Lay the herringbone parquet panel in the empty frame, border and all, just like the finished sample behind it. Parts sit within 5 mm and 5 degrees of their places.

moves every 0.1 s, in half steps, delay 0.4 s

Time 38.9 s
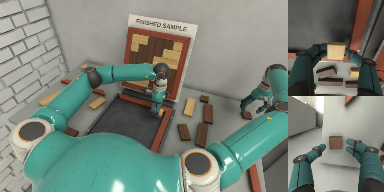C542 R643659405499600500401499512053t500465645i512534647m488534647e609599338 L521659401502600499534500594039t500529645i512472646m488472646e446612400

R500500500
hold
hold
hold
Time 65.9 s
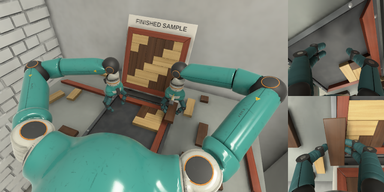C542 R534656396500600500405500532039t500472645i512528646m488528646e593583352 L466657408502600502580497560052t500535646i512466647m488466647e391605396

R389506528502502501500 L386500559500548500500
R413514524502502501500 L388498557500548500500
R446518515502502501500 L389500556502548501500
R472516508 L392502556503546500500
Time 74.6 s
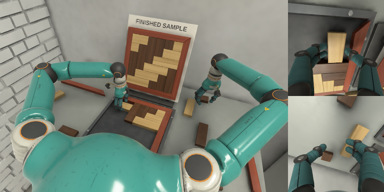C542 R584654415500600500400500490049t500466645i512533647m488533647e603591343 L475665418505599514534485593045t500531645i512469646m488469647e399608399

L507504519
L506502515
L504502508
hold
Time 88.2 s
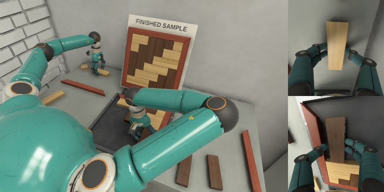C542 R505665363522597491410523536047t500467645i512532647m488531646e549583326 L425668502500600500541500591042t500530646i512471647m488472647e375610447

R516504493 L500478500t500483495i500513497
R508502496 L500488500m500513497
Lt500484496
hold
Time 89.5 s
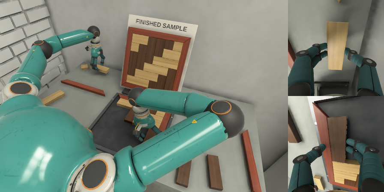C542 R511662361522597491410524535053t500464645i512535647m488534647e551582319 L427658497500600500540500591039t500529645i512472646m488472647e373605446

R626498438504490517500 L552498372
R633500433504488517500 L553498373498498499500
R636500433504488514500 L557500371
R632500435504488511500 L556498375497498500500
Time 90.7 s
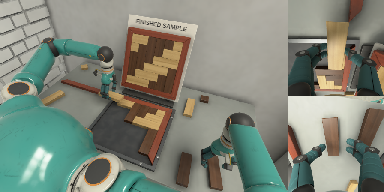C542 R574658329499600500402499519053t500464645i512535647m488534646e550591260 L460655423501600500537500593039t500529645i512472646m488473647e387603448

L570500387
L563506402
L551514423500498500500
L534518450
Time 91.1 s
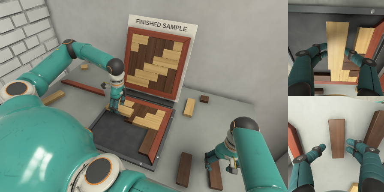C542 R576660328500600499402501517053t500464645i512535647m488534646e550592259 L477655395500600500536500593039t500529645i512472646m488473647e420602441

L516516477
L506510492
hold
hold
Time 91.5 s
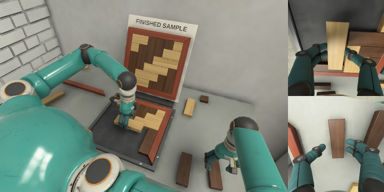C542 R576660328501600499402501517053t500464645i512535647m488534646e550592259 L488657379500600500535500594039t500529645i512472646m488473647e435602433

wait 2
R497508500502502501500 L502502501500500497500
R496516502 L502508501
R496528502 L503518500
R496536502 L503526500
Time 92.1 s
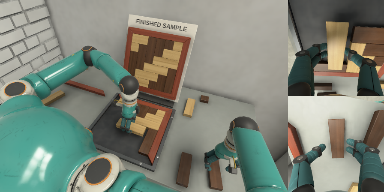C542 R576660329501600499402501517053t500464645i512535647m488534646e550592259 L490659377501600500535500594039t500529645i512472646m488473647e438604431

R497532500 L506528499
R500522500 L505524497
R500512500 L505518497
L504512498
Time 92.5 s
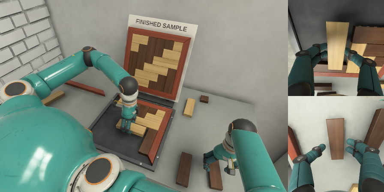C542 R575663329500600500402500518053t500464645i512535647m488534646e551592260 L490661377502600500535500594039t500529645i512472646m488473647e438605431

hold
hold
hold
Rt500505500i500495500m500495500 Lt500493499i500506499m500506499
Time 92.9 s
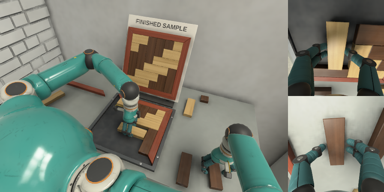C542 R575669329500600500402500518053t500464645i512535647m488534646e551593260 L491666377502600500535500594039t500529645i512472646m488473647e439608431

R500502500 L500496500504500498500t500501500i500501500m500501500
Ri500495500 L500492500514500496500t500501500i500498500m500498500
Rt500505500i500495500m500495500 L500488497524498494500t500502500i500497500m500497500
Ri500495500m500495500 L499488494528498492500t500502500i500496500m500496500
Rt500500501i500499500m500499500 L498490496529500490500
R500494500t500509498i500493498m500493498 L501492506519500493500
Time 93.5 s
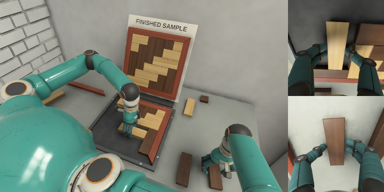C542 R575669329500600500402500518047t500467645i512532647m488531646e551593260 L491667377502600501535499594041t500530646i512472646m488472647e440608430

R500486500t500518494i500487496m500487496 L506496515510500498500
R500476500t500522493i500484496m500484496 L509502520m500499500
R502468501t500519494i500486497m500486497 L511504522
R500470500i500485496m500485496 L509504520
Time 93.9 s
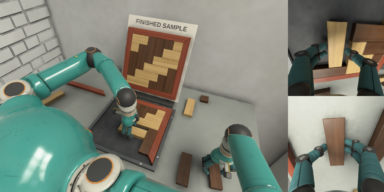C542 R575669329500600500402500518042t500469646i512529647m488529647e551593260 L491664376508598519534479592047t500532646i512469646m488469647e444602425

R500478500t500517495i500486497m500486497 L506502515
R500488500i500487497m500487497 L504502508
Rt500516496
Rt500515496i500488497m500488497
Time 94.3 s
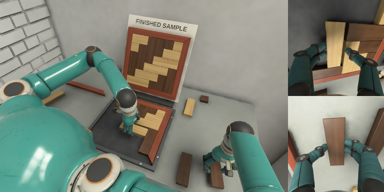C542 R575664329500600500402500518039t500471645i512528646m488528646e551592260 L493664380509597524533475591048t500533646i512468646m488468647e444601426

hold
R499498502t500514496i500489497 L499500502t500503500i500499500m500499500e498490499
R495492503m500489497 L497494497e498488499
R488484508 L495484496
R468476523502502501500 L491472505497502500500t500501500
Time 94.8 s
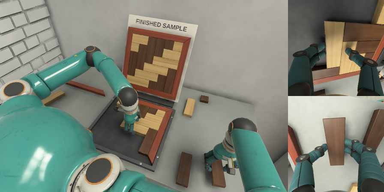C542 R575661329500600500402500518039t500471645i512528647m488528646e550592259 L494664382509597523533475591050t500533646i512466647m488466647e443601426

R444470539 L482462522496504502500
R415478559500504500500 L464468550492508504500
R394490571500506500500e517484555 L445482576488514505500
R385498579500506500500 L431494596484516507500
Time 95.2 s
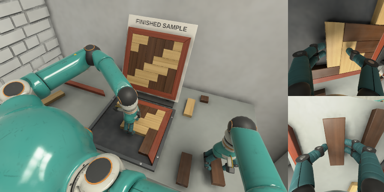C542 R574660330500600500402500518040t500471645i512528647m488528646e550591259 L493663382509597523533475591053t500535645i512466647m488466647e443599426

R385496579502506501500 L425498604482518509500
R381500578500506503500 L421498608482518509500
R384500578500506503500e510476610 L422500607484518510500e371508533
R382500579502506501500e500474622 L422500610488518508500e377500520
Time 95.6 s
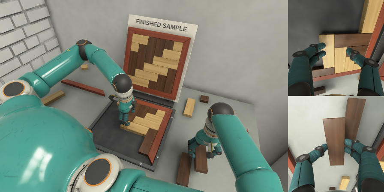C542 R557656341500600501402500521040t500471645i512528647m488528646e553589267 L486657391508598517539481590053t500536645i512466647m488466647e430598435

R382500579502508501500e489476629 L424500608492518506500e386498509
R381500578502508501500e478482633 L422502607496520505500
R385498576502506501500e464482631 L423500605499520502500
R384500578502506501500e451486631 L421500608499518502500
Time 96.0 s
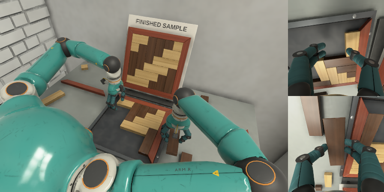C542 R532655358500600500403500525040t500471645i512528647m488528646e556585288 L469657414503600504552495585053t500536645i512466647m488466647e402601446

R385498579502506501500e441490625 L422500607500518500500
R385500576500506503500e429492618 L423502605502520501500
R388500576502506501500e421494608 L422500607503520500500
R401508566e425502591 L421502608500518500500
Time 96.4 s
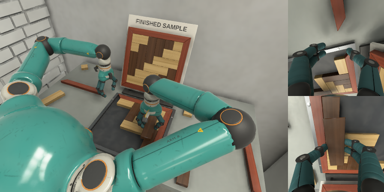C542 R507656374500600501405500530040t500471645i512528647m488528646e552580316 L452657437501600499563500577053t500536645i512466647m488466647e378601447

R421512551502504501500e435506569 L422500607500518500500
R453516531 L423500605502520501500
R478514518 L423498605503520500500
R492510506 L422500607503518500500
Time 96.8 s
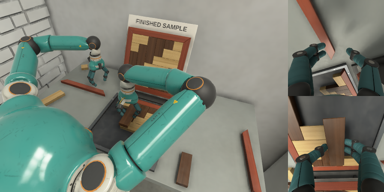C542 R483656391500600501406500535040t500471645i512528647m488528646e536578342 L434657460500600499573501568053t500536645i512466647m488466647e362600443

L422502610501518498500
L424502608500520500500
L427502603502520501500
L436504593502516501500
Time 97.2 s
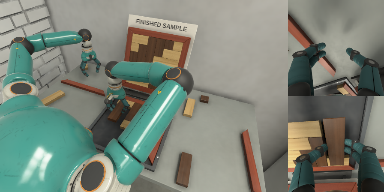C542 R471659399500600501407499536040t500471645i512528647m488528646e527580353 L417656482500600499582501557053t500536645i512466647m488466647e356600440

L448508576503512500500
R500500500 L469512547503508500500
L487514523502506501500
L497510510
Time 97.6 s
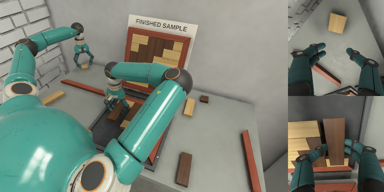C542 R470659399499600501407499536040t500471645i512528647m488528646e527580353 L400657505500600498589500546053t500536645i512466647m488466647e361603443

hold
hold
hold
hold
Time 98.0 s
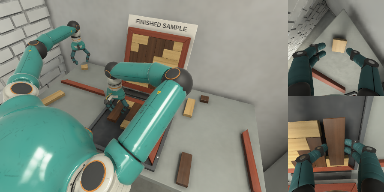C542 R470659399499600501407499536040t500471645i512528647m488528646e527580353 L391659516501600498592500540053t500536645i512466647m488466647e369606446

R500504497498500499500 L506502499502504501500
R498510496 L508506499503508500500
R497520497 L511514499501512498500
R498528499 L511520499501512498500
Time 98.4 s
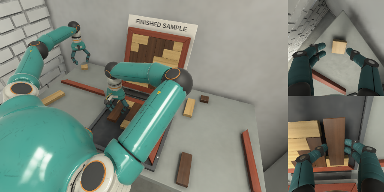C542 R470659399499600501407499536040t500471645i512528647m488528646e527581353 L391659516500600499592500539053t500536645i512466647m488466647e370607446

R502530501 L510530500
R503524505 L503534500500502500500
R502516507 L500528500
R501512506 L500518500
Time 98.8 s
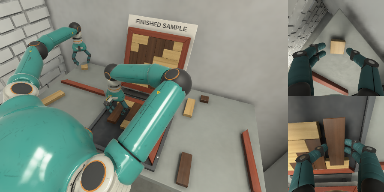C542 R470662398500600500407500536040t500471645i512528647m488528646e526582354 L393661516500600500594500533053t500536645i512466647m488466647e369607446

hold
L500504500
hold
L500500500
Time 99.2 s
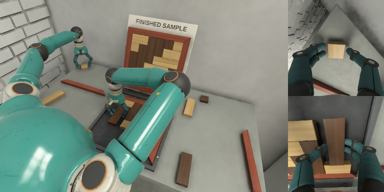C542 R471667399500600500407500536040t500471645i512528647m488528646e526585355 L394667516500600500595500531053t500536645i512466647m488466647e369610446

Rt500511497i500492498m500491498 Lt500496500i500504500m500504500
Rt500504499i500497499m500497499 L500500500t500495500i500505500m500505500
R500496500498500496500t500499500i500501500m500501500 L500502500t500495500i500505500m500505500
R499492502495500488500t500498500i500502500m500502500 Lt500495500i500505500m500505500
R496488502489500478500t500497500i500503500m500503500 Lt500498500i500501500m500502500
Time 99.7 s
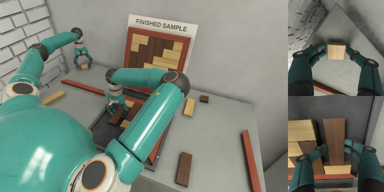C542 R471667399500600500407500536040t500471645i512528647m488528646e526585355 L394668516500600500595500531053t500536645i512466647m488466647e369610446

R496488502489500473500 Lt500493499i500505499m500506499
R497490500489500473500i500503500m500502500e440480526 Lt500485496i500511497m500512497
R505494497493500481500t500499500 L500494500t500479493i500516496m500516496
R515496494496500492500m500501500 L500486500t500481494i500514496m500515496
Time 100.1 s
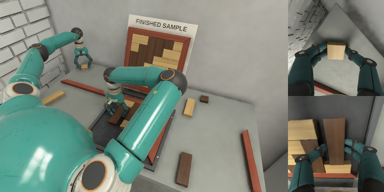C542 R471666399506600498407506536044t500469645i512529647m488529646e524584357 L394668516500600500595500532043t500530646i512471647m488471647e369610446

R522502492 L500476500
R525504492 L502468501t500484495i500514497m500514496
R519504493 L500470500i500513497
R515502494 L500478500t500485496m500513497
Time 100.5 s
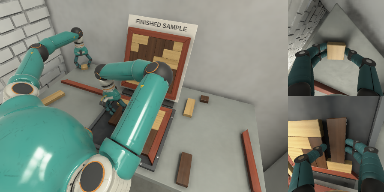C542 R471664399522597491409524535048t500467645i512532647m488532646e513581361 L394668516500600500595500532039t500528645i512472646m488472647e369610446

L500488500i500512497
L500496500m500512497
Ri500499500 Lt500486496
hold
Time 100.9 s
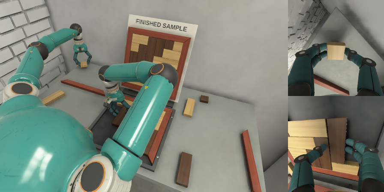C542 R476665397522597491410524535048t500467645i512533647m488532646e517581360 L394662516500600500595499532039t500528645i512472646m488472646e370608446

Ri500498500 Li500511498
R497494503 L504492495
R496486502 L509484486500498500500e487480494
R507468498500502500500 L525474464500492500500e469472487
R527454489502506501500 L541470438499484502500e456476481
R562456479504514508500i500501500 L557478409499478502500
R595470467505520512500 L569492391497474500500
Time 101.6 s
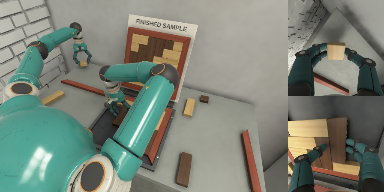C542 R476665398522597491410524535049t500467645i512533647m488533647e517581359 L394660516500600500595500532039t500528645i512472646m488472647e369607446

R621482457507524514500e600492398 L576496383497472497500
R633494452509528515500e600502383 L578500380496472499500
R639500449509530515500e593514372 L577498379497472500500
R640500450510530513500e578520368 L579498379498470499500
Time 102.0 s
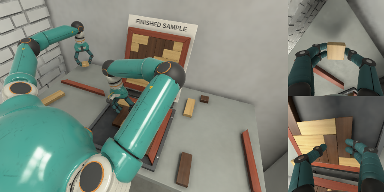C542 R482657395519598491411521540048t500467645i512532647m488533646e524577353 L402656504499600500591500541039t500528645i512472647m488472647e361602443

R640502450510530510500e559524375 L578500380498470499500
R639500449506528508500e542522387 L578498380498472499500
R637500450503528503500e527518405 L577498382497472500500
R630500452500528500500e517516423 L578500383497470500500
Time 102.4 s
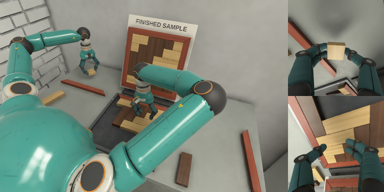C542 R509654386507600495419509558049t500467645i512533647m488533646e545577329 L419655479500600500581500559039t500528645i512472647m488472647e356599440

R613500458500524500500e510516444 L577500385498470499500
R593500466498520499500e506512458 L577500382498470499500
R559500479500514497500e502506478 L577500382498472499500
R529500490 L575500388500472500500
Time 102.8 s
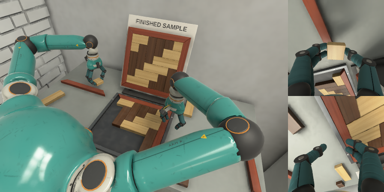C542 R539654375500600500433500574049t500467645i512533647m488533646e555582304 L436655453501600500566500575039t500528645i512472647m488472647e363599443

R513500497 L564506400499474502500e601498503
L551512420497480500500e583500496
L532516449498488499500e552504496
L516516474498494499500
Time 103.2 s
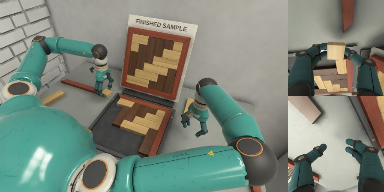C542 R558655368500600500445500583049t500467645i512533647m488532646e556584295 L453655428501600499549500587039t500528645i512472647m488472647e381600447

R497500500 L505512491
L501504498
hold
hold
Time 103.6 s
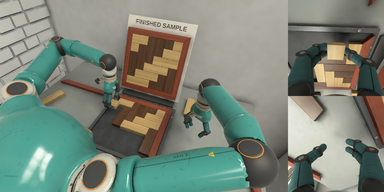C542 R560654368500600500445500584049t500467645i512533647m488532646e556584294 L465657411501600499536500593039t500528645i512472647m488472647e399600447

hold
L502504501503498503500
L503510505505498504500
L505520504
L502526501502500501500
L503528500
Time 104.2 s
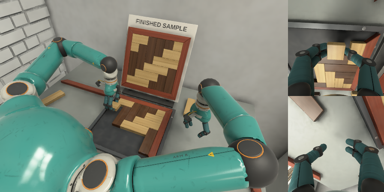C542 R560654368500600500445500584049t500467645i512533647m488532646e556585294 L465659410501600499535501594039t500528645i512472647m488472647e400601447

L505524497t500487496m500511497
L505518497
L506512499
L503506500
